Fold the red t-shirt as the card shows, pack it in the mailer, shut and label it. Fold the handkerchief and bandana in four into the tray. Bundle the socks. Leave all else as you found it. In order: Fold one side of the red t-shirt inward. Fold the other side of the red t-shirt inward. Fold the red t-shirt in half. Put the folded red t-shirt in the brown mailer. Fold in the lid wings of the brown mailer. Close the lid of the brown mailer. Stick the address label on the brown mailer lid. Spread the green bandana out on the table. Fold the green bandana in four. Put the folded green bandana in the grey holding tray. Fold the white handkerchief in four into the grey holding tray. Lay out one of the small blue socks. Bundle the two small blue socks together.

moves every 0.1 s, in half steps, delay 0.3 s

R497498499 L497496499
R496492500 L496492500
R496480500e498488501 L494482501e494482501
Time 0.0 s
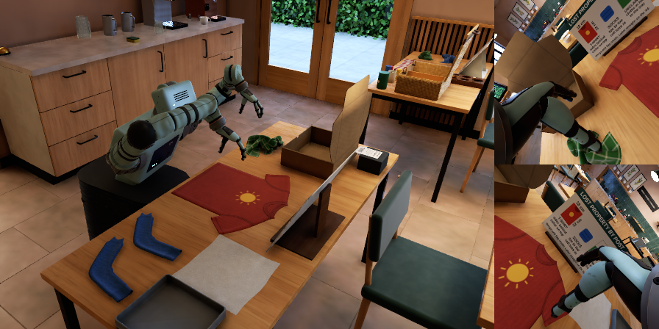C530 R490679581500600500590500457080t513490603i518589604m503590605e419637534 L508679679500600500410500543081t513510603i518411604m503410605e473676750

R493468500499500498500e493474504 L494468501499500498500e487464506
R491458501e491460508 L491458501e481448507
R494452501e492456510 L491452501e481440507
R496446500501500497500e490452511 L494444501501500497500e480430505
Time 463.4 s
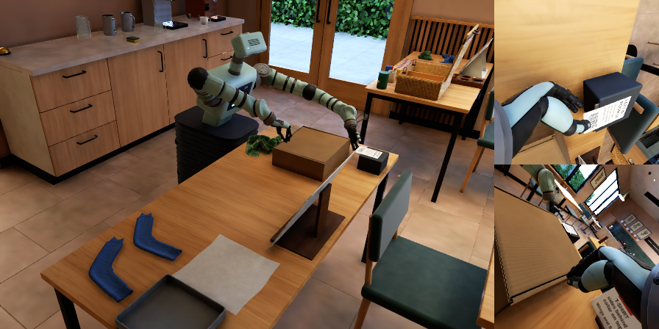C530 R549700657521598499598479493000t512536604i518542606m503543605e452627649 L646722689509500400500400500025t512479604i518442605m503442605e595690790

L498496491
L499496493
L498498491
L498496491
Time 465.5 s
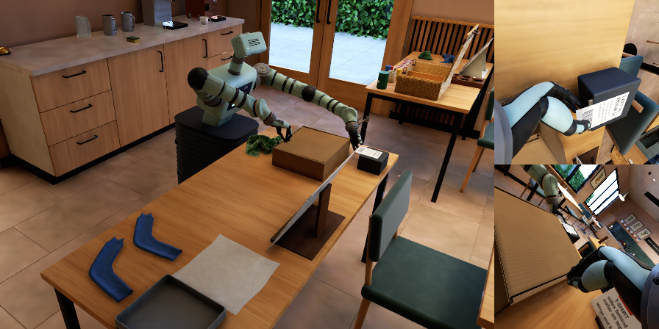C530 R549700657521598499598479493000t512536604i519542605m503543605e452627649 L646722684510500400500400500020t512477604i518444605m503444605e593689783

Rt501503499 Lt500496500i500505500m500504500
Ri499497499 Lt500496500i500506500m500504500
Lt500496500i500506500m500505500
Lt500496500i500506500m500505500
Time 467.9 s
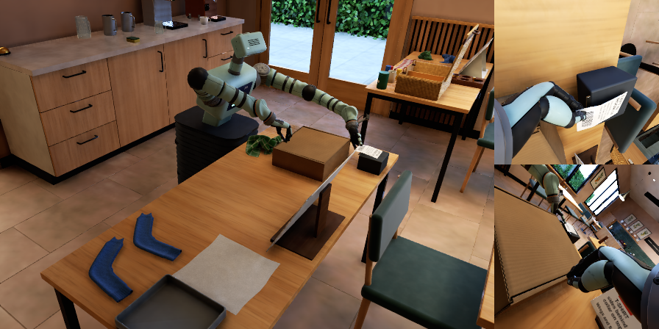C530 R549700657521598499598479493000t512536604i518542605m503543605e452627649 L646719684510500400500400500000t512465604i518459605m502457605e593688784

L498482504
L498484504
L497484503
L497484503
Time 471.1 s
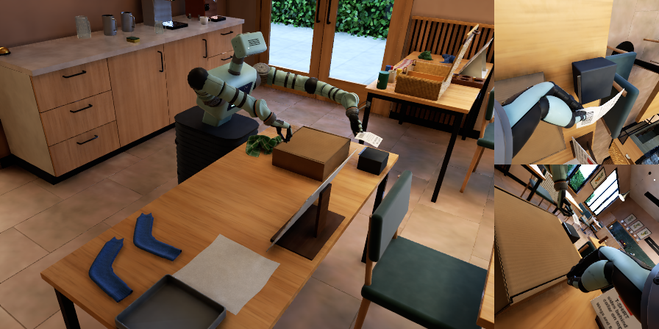C530 R549700657521598499598479493000t512536604i518542605m503543605e452627649 L641701685510498401505400503000t512465604i518459605m502457605e597680791

L400478510508500522500
L395482507513502521500
L393486505514502519500
L394490509513502518500
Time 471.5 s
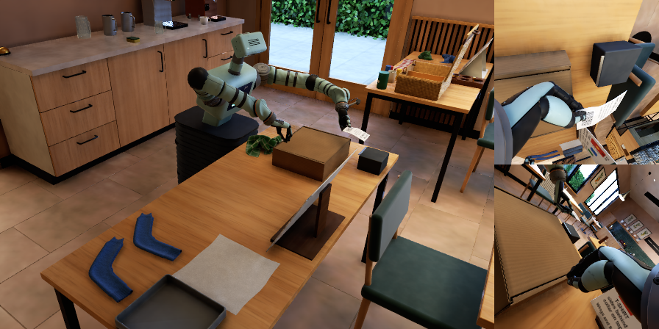C530 R549700657521598499598479493000t512536604i518542605m503543605e452627649 L623696687512499401521402503000t512465604i518459605m502457605e599677800

L396496514513502518500
L402498516512502516500
L415500518509502513500
L434504515506502510500
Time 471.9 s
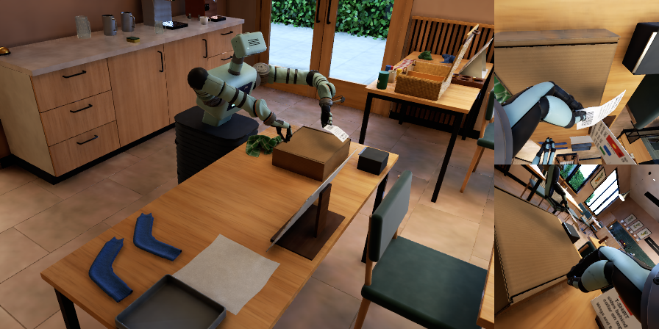C530 R549700657521598499598479493000t512536604i518542605m503543605e452627649 L600695689511511401535407494000t512465604i518459605m502457605e599672802

L454504511505502506500
L475502508504502505500
L491498505
hold
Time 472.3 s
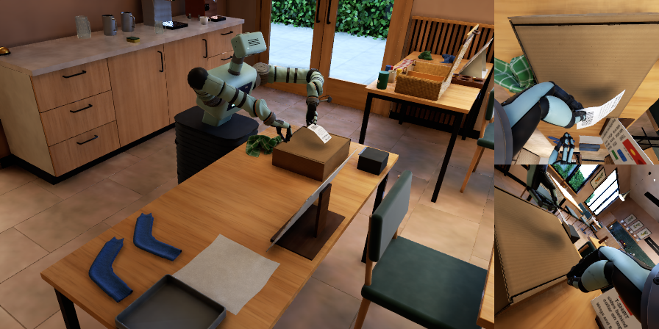C530 R549700657521598499598479493000t512536604i518542605m503543605e452627649 L585696692509517402542410489000t512465604i518459605m502457605e599671803

hold
hold
hold
L500498500
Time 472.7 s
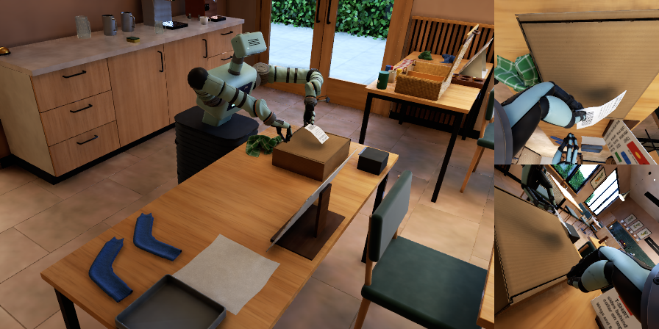C530 R549700657521598499598479493000t512536604i518542605m503543605e452627649 L584696692508517402543410488000t512465604i518459605m502457605e599671803

hold
hold
Li497525485m502511493
hold
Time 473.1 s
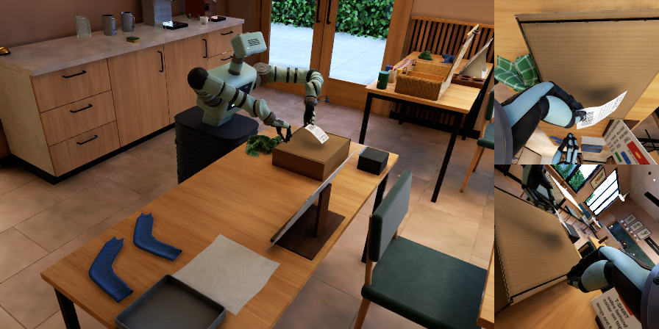C530 R549700657521598499598479493000t512536604i518542605m503543605e452627649 L584696692508517402543410488000t512465604i518459605m502457605e599671803

hold
R500496503
R506496500496500501500
R514494498491498502500e520504496
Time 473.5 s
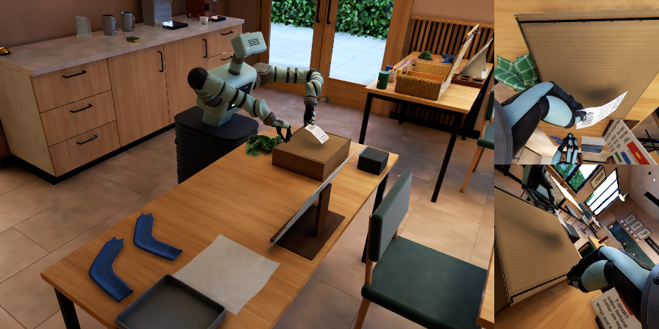C530 R549700657521598499598479493000t512536604i518542605m503543605e452627649 L584696692508517402543410488000t512465604i518459605m503457604e599671803

R527490498487494500500e528510492
R537488497483492502500e539510493
R547486502481490503500e546514492
R555484508480488501500e553526488
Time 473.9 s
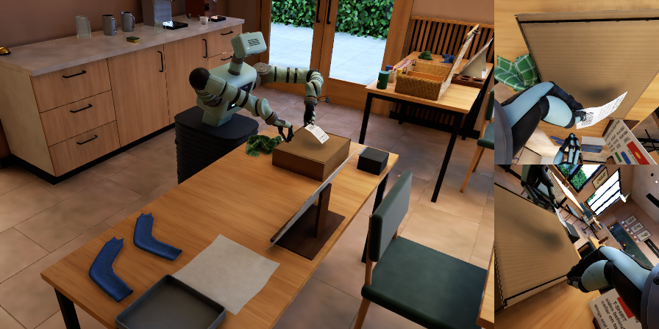C530 R553700656520598493598480496000t512536604i518542605m503543605e456628648 L584696692508518402543410488000t512465604i518459605m503457604e599671803

R560484511480486501500e558532487
R561486519483484504500e562542486 L498496501
R561490524487482503500e561554485
R558492527493482504500i500498499e558566484
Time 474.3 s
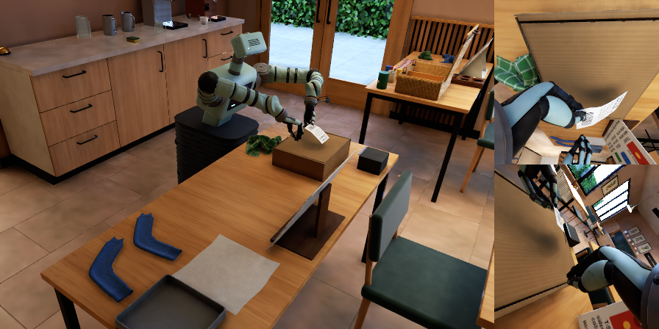C530 R565697656518596481598483508000t512536604i518542605m503543605e466632646 L584696692508517402543410488000t512465604i518459605m503457604e599671803

R549492526498484504500t501502499e554574485 Le500506497
R541494523504484505500e548582488
R530494516508482503500e539586490
R517500507514482504500e528590492
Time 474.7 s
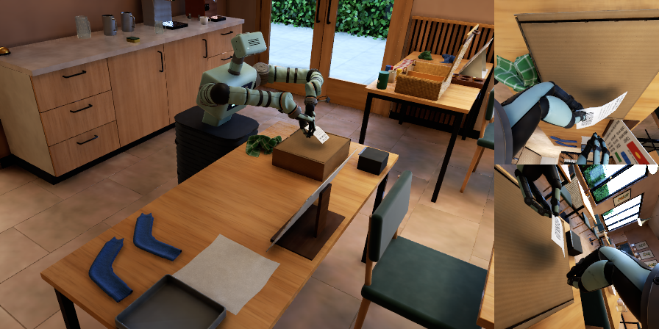C530 R578696662517596477597488522000t512536604i519543605m503543605e478646643 L584696692508518402543410488000t512465604i518459605m503457604e599671803

R509504495515486503500e519590494
R501504486517488501500e511584498
R494508481518488500500e506578500
R489508478517490498500e500568503
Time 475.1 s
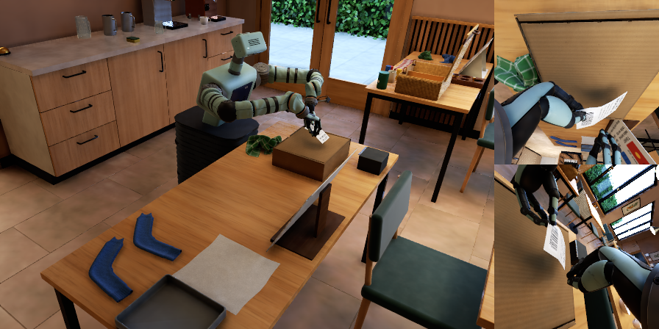C530 R583696663515598488594490533000t512536603i519542605m503543605e484664641 L584696692508517402543410488000t512465604i518459605m503457604e599671803

R487510479514492498500e498558504
R487508482511494498500e500544506
R490506488507498499500e501528504
R495502497504500499500t501503499
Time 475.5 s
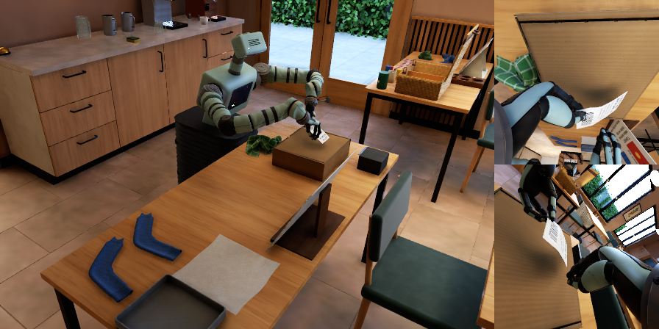C530 R581699659516599503591485539000t512536603i519542605m503543605e484679641 L584696692508517402543410488000t512465604i518459605m503457604e599671803

R498498501i499497499
Lt506469482m501511494
hold
hold
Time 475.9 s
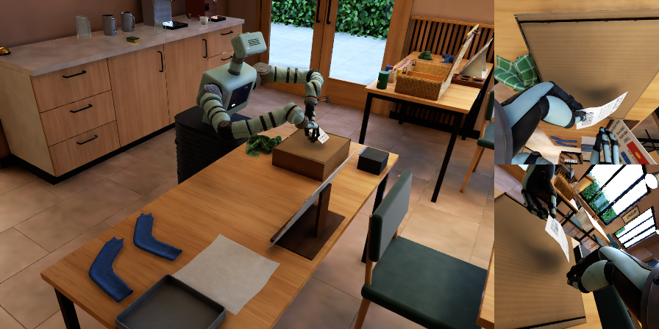C530 R580700657516598507590482539000t512536603i519542605m503543605e483683641 L584696692508517402543410488000t512465604i518459605m503457604e599671803

hold
hold
R497496500
hold
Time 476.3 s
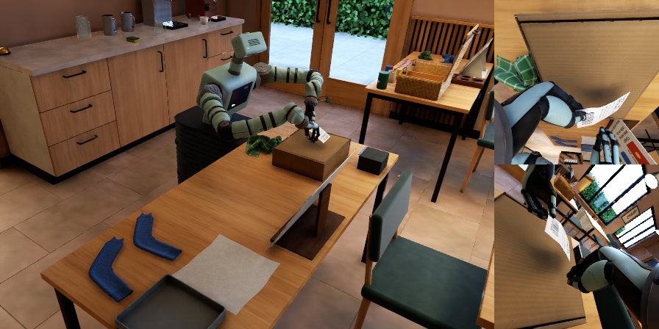C530 R580700657516598507590482539000t512536603i518542605m503543605e483683641 L584696692508517402543410488000t512465604i518459605m505457605e599671803

hold
R497498503
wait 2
L498502501
L498506501
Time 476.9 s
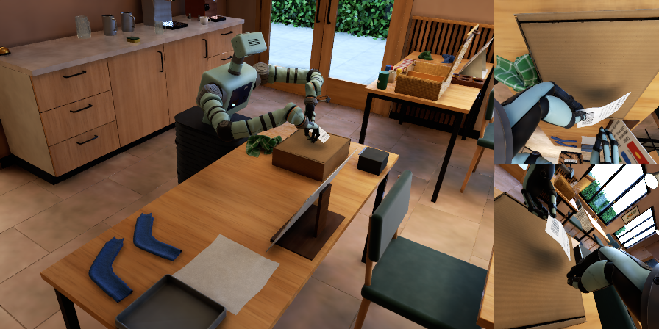C530 R579700657516598507590482539000t512536603i518542605m503543605e482683641 L584696692508517402543410488000t512465604i518459605m505457605e599671803

L497508503
L497508503
L497506503
L497506503500498500500
L497508503501498502500t507469482
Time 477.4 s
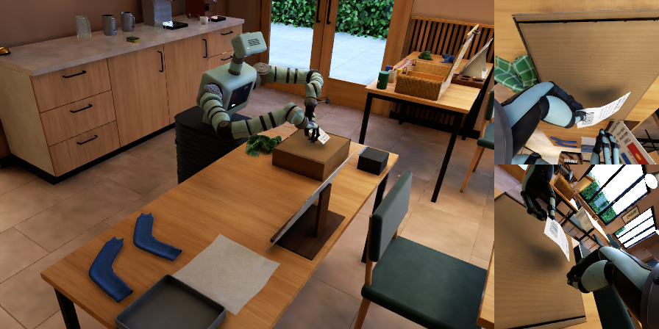C530 R579700657516598507590482539000t512536603i518542605m503543605e482683641 L584698692508518402543410488000t512465604i518459605m505457605e599673803

L497508503
L497508503501500502500
L497508503
L495506504502500506500
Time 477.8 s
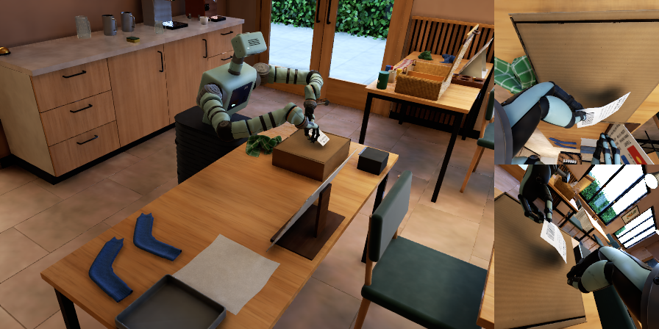C530 R579700657516598507590482539000t512536603i518542605m503543605e482683641 L584701692509518402544411487000t512465604i518459605m505457605e599674803

L495506504504500507500
L497506503504500507500
L497506503507500508500
Rt500502499 L497506503509500511500
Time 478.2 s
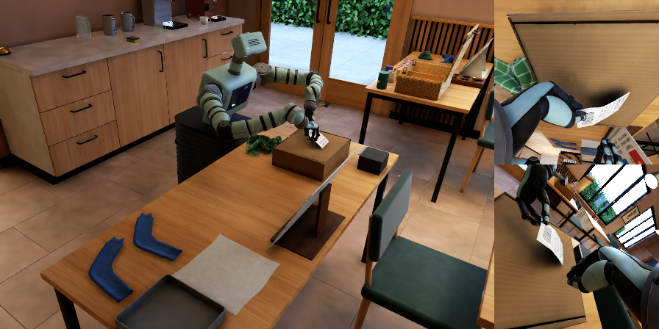C530 R579700657516598507590482539000t512536603i518542605m503543605e482683641 L584703692509520402546412486000t513465604i518459605m505457605e599675803

R498496501 L495506504509500513500
L495506504509500513500
Ri500498500 L495506504510500515500
L497506503510500515500
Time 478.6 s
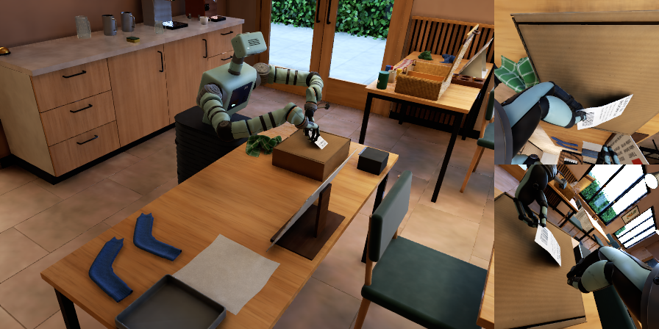C530 R579700657516598507590482539000t512535603i518542605m503543605e482683641 L583705692507526404553417481000t513465604i518459605m505457605e599676801

L497506503509500513500
Rt501503500 L495506504509500513500
Ri499498499 L495506504508500512500
Ri499498499 L497504503506500510500
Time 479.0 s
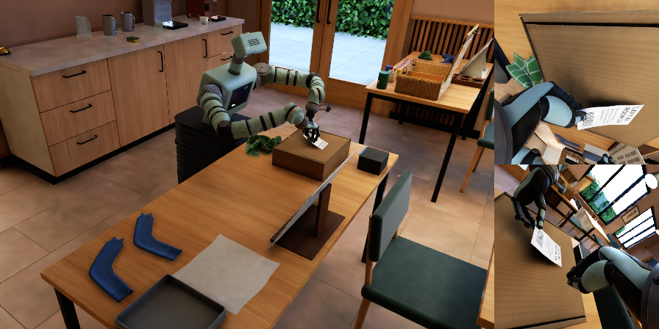C530 R580700657516598507590482539000t512535603i519542606m503542605e482683641 L583708693503535406563426475000t513465604i518459605m505457605e599677799

Lt508469482i497523486m499512493
hold
hold
R526502533
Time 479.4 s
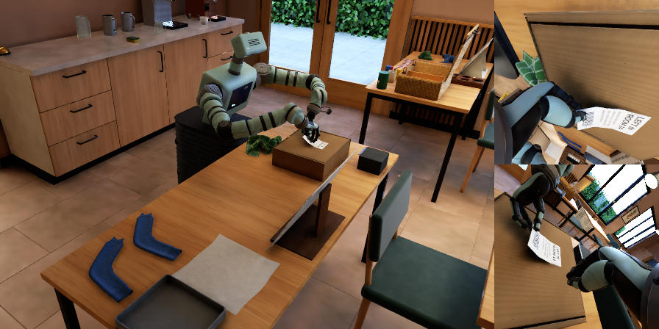C530 R580700657516598507590482539000t512535604i518542605m503543605e482683641 L582709693500539408568432471000t513465604i518459605m505457605e599678798

R552506563t501503499
R557512569498500501500 Lm501510494
R551522565
R545536559
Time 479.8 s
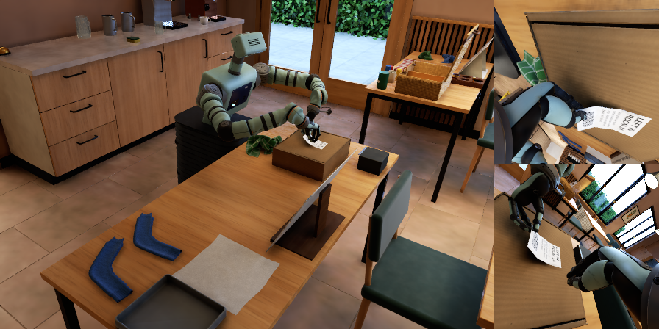C530 R584701661516598507590482539000t512536604i518542605m503543605e488683644 L582709693500539408568432471000t513465604i518459605m503457605e599678798

R538546549
R521538530 L498498501
R504524510
R497510503
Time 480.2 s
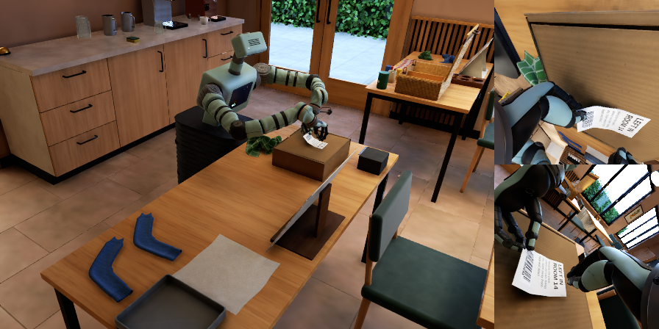C530 R595708675515599507590484539000t512536604i518542605m503543605e499687650 L582709693500539408568432471000t513465604i518459605m501458604e599677798

hold
Lt506469482i497524486m503509495
R498498501
hold
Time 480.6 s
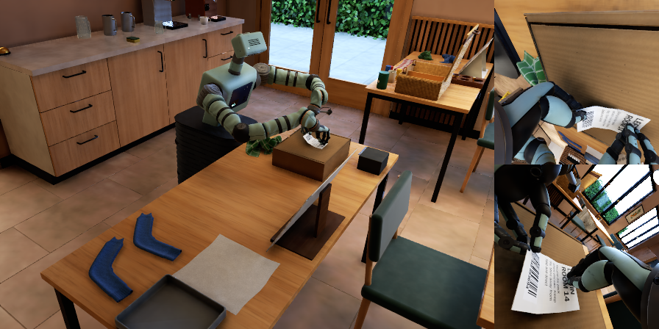C530 R597713677516599507590483539000t512536604i518542605m503543605e499689651 L582710693500539408568432471000t513465604i518459605m501458604e599678798

Lm498511493
hold
R498500501
R498502501
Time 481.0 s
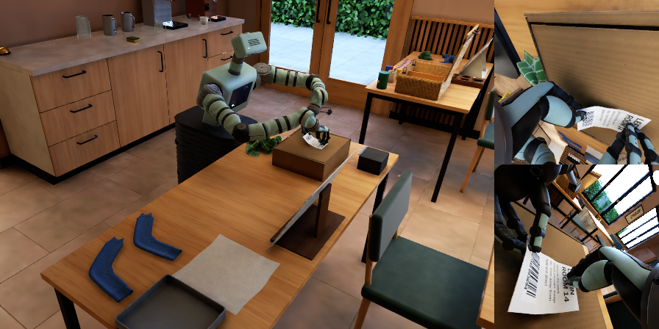C530 R597714677516599507590483539000t512536604i518542605m503543605e499689651 L582710693500539408568432471000t513465604i518459605m507457605e599678798

R497502500t501508497i499494498m500498499
R497502500t503520490i498486493m501493496
R498502501t505530481i498478487m501489493
Rt505526483i498480489m501490494
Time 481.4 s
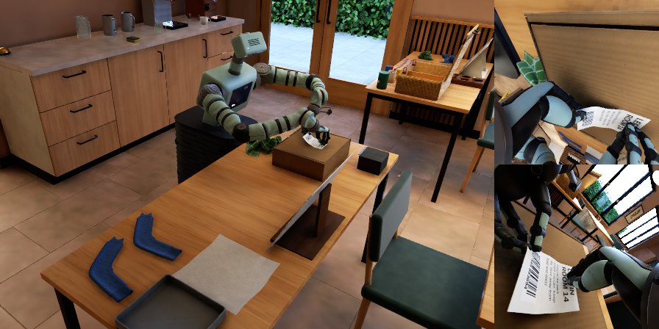C530 R597714677516599507590483539000t512536604i518543605m503543605e499689651 L582710693500539408568432472000t513465604i518459605m505457604e599678798

Rt506527483i498481489
R498502501
hold
hold
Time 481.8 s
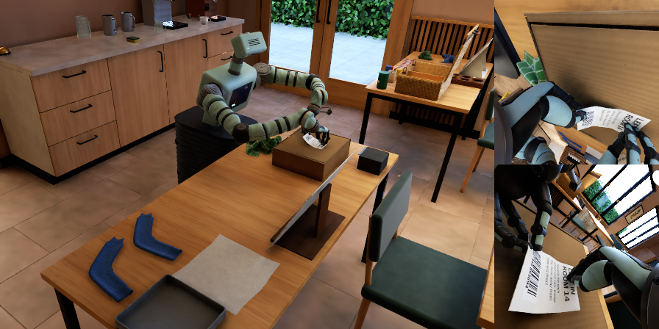C530 R597714677516599507590483539000t510542601i517538603m502541604e499690651 L582710693500539408568432472000t513465604i518459605m505457604e599678798

hold
Ri498482489
R497502500t506522486i499484491m502492496
Rt504515492i500489495m502495498
Rt503508496i501494498m502497499
Rt502501499i502499500m501500501
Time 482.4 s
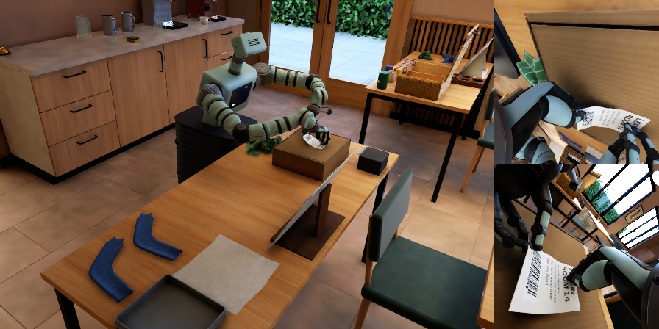C530 R597714677516599507590483539000t510543601i517537603m502541604e499690651 L582710693500539408568432472000t513465604i518459605m505457604e599678798

Rt500496500i502503501m501501501 Lt503483493i498513494m499506497
Rm500501501 Lt500501500i500501500m500501500
L498496501i500499500m500499500
Lt500501500i499498501m501498500
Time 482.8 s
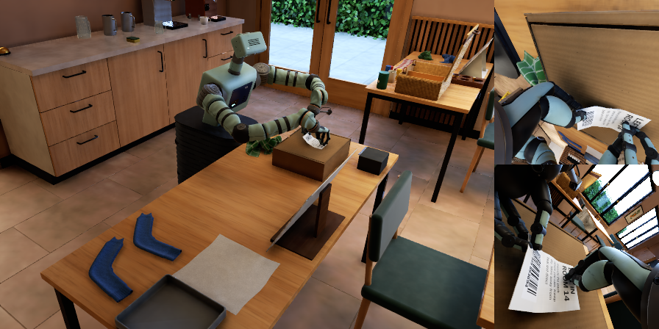C530 R597714677516598507590483539000t512540601i520538604m503541604e499690651 L582710693500539408568432471000t513465604i518459605m505457605e599678798

Ri501502501 Lt500501499i500498500m501498499
Lt500502500i500497500m501497500
Lt500508500i499489499m500491500
Rt499498500m500502501 Li500486499m499492500
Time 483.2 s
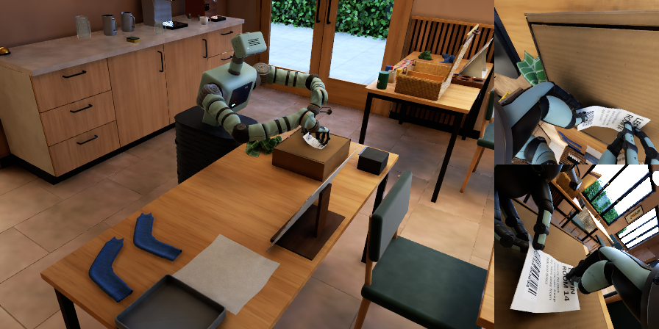C530 R597714677516599507590483539000t511539601i519539605m503541604e499690651 L582709693500539408568432471000t513468604i518457606m505455605e599678798

Lt500505500i499487498m498494500
Li499491499
Rm499502502
Rt498498501 Li499497500
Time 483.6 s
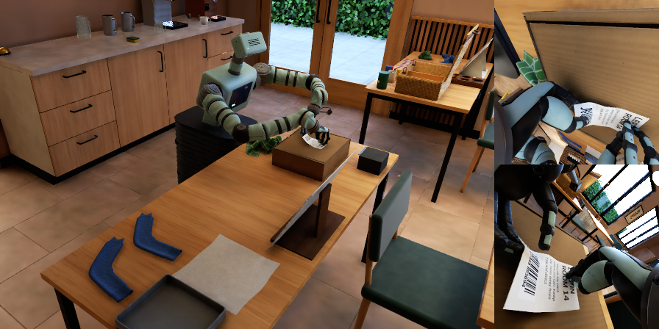C530 R597714677516598507590483539000t511539600i520540605m503541604e499690651 L582710693500539408568432472016t513475604i518445604m505447605e599678798

Ri501502501 Li500502501
Li501505501
Li501505501
Rt499498500
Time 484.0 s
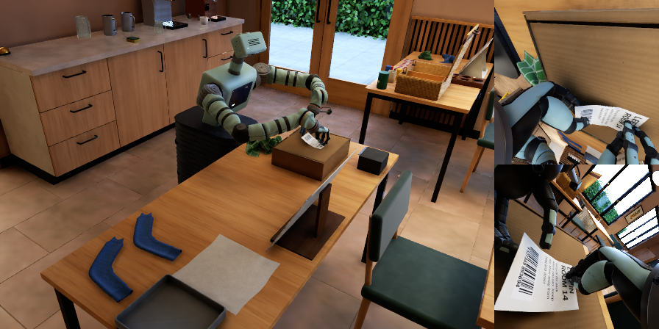C530 R597714677516599507590483539000t511539601i520541605m503541604e499690651 L582709693500539408568432472019t513475604i517442604m504446605e599678798

Ri500501500 L497492518
L495478549
L496468569
L502462575498502494500
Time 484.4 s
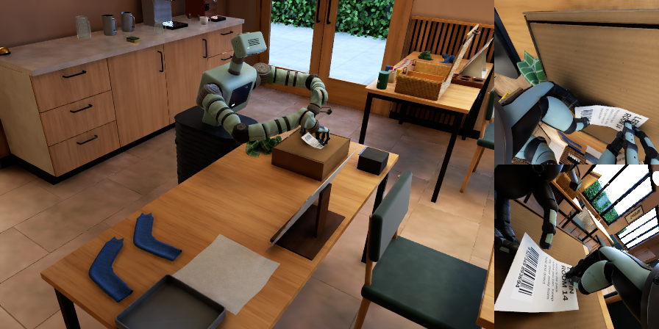C530 R597714677516598507590483539000t511539600i520540605m503541604e499690651 L582709695500539408568432472017t513475604i518446605m504446605e599677800

Ri501502501 L507460576495502491500
L509458574495502491500
L509458574496502493500
L510458573496500493500
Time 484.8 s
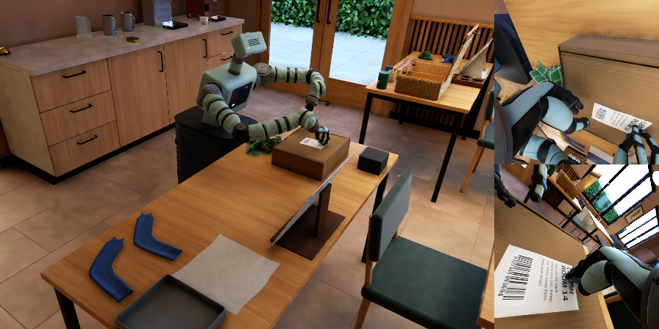C530 R597714677516598507590483539000t511538600i520540605m503541604e499690651 L583702711502537407565429473017t513475604i518446605m504446605e599673816

Rt498498500 L506466556495500494500
L501484526497502497500
hold
hold
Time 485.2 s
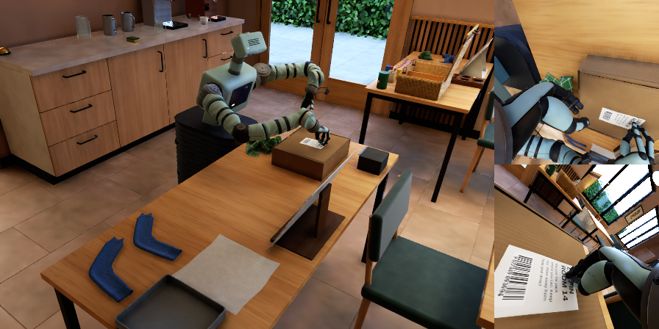C530 R597714677516599507590483539000t511538600i521541605m503541604e499690651 L584693726504533406561424476017t513475604i518446605m504446605e596667833

hold
Rt498499501
Ri499500500
L499496498
Ri499499500
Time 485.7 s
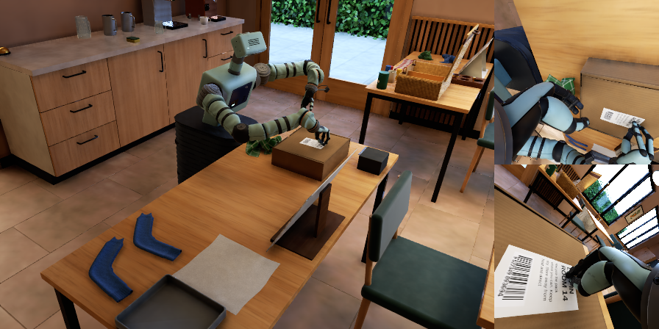C530 R597714677516599507590483539000t511538601i520541605m503541604e499690651 L585693727503533406560424475017t513475604i518446605m504446605e596667833

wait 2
R497502505
R497502515
R491502526
R478502535
R466502537
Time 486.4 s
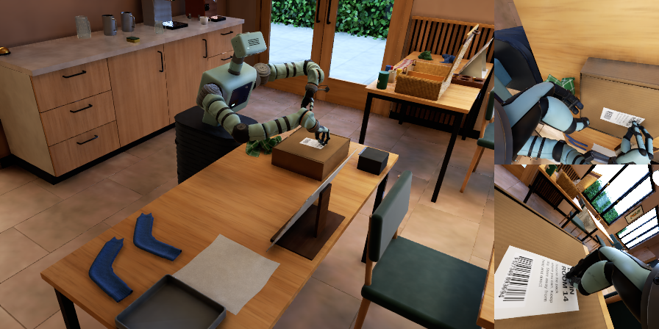C530 R597714679516599507590483539000t511538601i520541605m503541604e499690651 L585693726503533406560424475017t513475604i518446605m504446605e596667833

R461502534
R455502534i499499499
R452502533i499498499
R457500530
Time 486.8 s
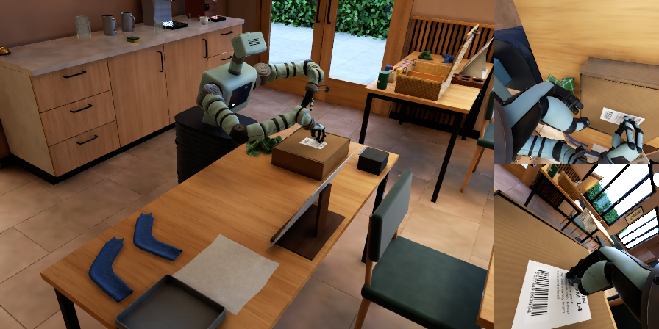C530 R591714686516598506590483539000t510538601i520541605m502542605e495691649 L585693727503533406560424475017t513475604i518446605m504446605e596666833

R466500522t500499500
R478500514
hold
hold
